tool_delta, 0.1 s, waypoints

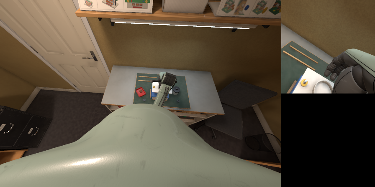R 169 674 461, 0 100 1, 19 -1 98, 54, tips 19 19 149, 30 92 150, 8 93 150, -13 48 80. Camera 915, 0 88 47, 100 0 0

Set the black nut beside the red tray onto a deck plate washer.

R556460501500500511480t500512500i500491500m500491500r500500500
